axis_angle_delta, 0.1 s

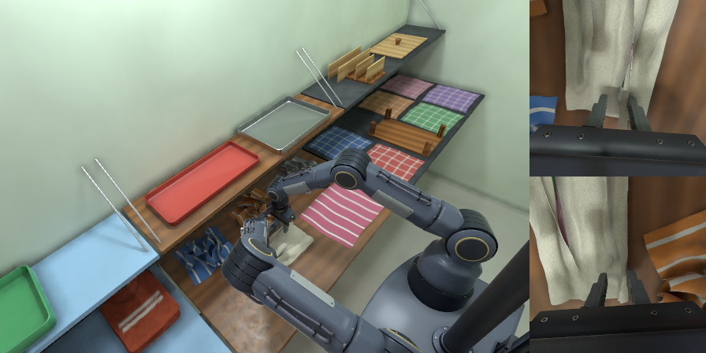R 606 -65 37, 0 0 -100, 100 0 0, 32. L 546 106 36, 0 0 -100, -100 0 0, 32. Base. Camera 80 439 1013, 55 -47 -69, -71 -69 -10

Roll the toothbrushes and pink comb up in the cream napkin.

right position: 0.0 0.0 0.0
left position: 1.4 -0.1 -0.1
base: 0.0 0.0 0.0
